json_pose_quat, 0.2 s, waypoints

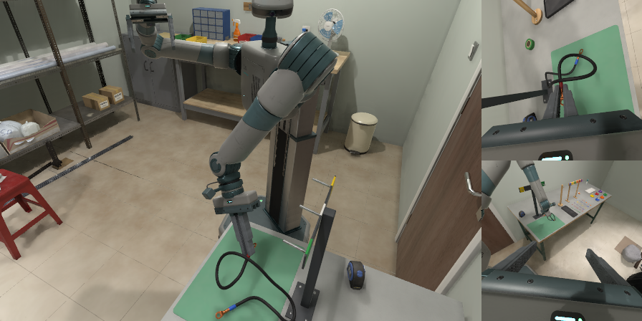R 505 -56 568, 15 74 -66, 98 -20 -1, 128. L 443 590 146, -1 57 -82, 54 -69 -48, 8. Camera 691 1040 815, -36 -74 -57, -90 44 1
{"right": {"position": [0.505, -0.056, 0.568], "rotation": [0.262, -0.707, -0.575, -0.317], "gripper": 0.128}, "left": {"position": [0.443, 0.590, 0.146], "rotation": [0.288, -0.915, -0.271, -0.079], "gripper": 0.008}}

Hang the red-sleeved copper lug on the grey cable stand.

{"right": {"position": [0.506, -0.055, 0.568]}, "left": {"position": [0.429, 0.608, 0.206], "rotation": [0.362, -0.923, -0.133, 0.023], "gripper": 0.000}}
